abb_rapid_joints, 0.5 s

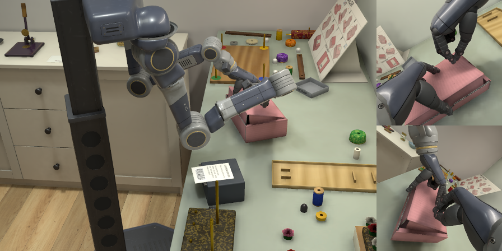R joints -9 23 14 88 47 -96 -63, 476 -48 127, 1 29 -96, 30 91 28, 0, tips 15 42 124, 24 51 125, 6 50 125, -10 41 61, -21 40 55. L joints -8 7 -19 108 -4 -75 22, 447 29 95, 1 -14 -99, -99 14 -3, 96, tips 15 9 124, 24 -102 125, 6 -107 125, -10 -40 66, -21 -39 59. Torso joints 650. Base. Camera -138 -1388 978, 21 82 -54, 96 -27 -4
T_ROB_R: MoveAbsJ [-9.3,23.5,13.7,87.9,47.4,-95.7,-63.3], vmax, fine, tool0;
T_ROB_R: g_MoveTo 0.0;
T_ROB_R: Set_thumb [15.5,41.9,124.0];
T_ROB_R: Set_index [23.8,50.6,125.2];
T_ROB_R: Set_middle [6.3,49.9,124.9];
T_ROB_R: Set_ring [-9.6,41.3,61.0];
T_ROB_R: Set_little [-21.0,40.2,55.0];
T_ROB_L: MoveAbsJ [-7.7,7.2,-19.4,107.9,-4.0,-75.5,22.0], vmax, fine, tool0;
T_ROB_L: g_MoveTo 96.0;
T_ROB_L: Set_thumb [14.7,8.7,124.0];
T_ROB_L: Set_index [23.5,-102.3,125.5];
T_ROB_L: Set_middle [6.0,-107.3,125.0];
T_ROB_L: Set_ring [-9.6,-40.4,65.8];
T_ROB_L: Set_little [-21.1,-39.3,59.1];
Set_torso [650.3];
Set_base [0.0,0.0,0.0];

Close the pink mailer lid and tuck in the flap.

T_ROB_R: MoveAbsJ [-12.3,10.2,12.7,97.8,45.7,-88.5,-61.0], vmax, fine, tool0;
T_ROB_R: g_MoveTo 0.1;
T_ROB_R: Set_thumb [15.4,45.1,123.3];
T_ROB_R: Set_index [22.9,48.7,125.1];
T_ROB_R: Set_middle [5.8,48.8,124.8];
T_ROB_R: Set_ring [-9.8,40.6,61.1];
T_ROB_R: Set_little [-20.7,40.2,54.7];
T_ROB_L: MoveAbsJ [-7.8,9.2,-19.2,106.3,-2.3,-78.9,21.9], vmax, fine, tool0;
T_ROB_L: g_MoveTo 95.8;
T_ROB_L: Set_thumb [15.5,10.2,123.1];
T_ROB_L: Set_index [23.5,-104.3,124.5];
T_ROB_L: Set_middle [6.1,-102.6,126.0];
T_ROB_L: Set_ring [-9.7,-40.5,65.0];
T_ROB_L: Set_little [-20.9,-39.4,59.2];
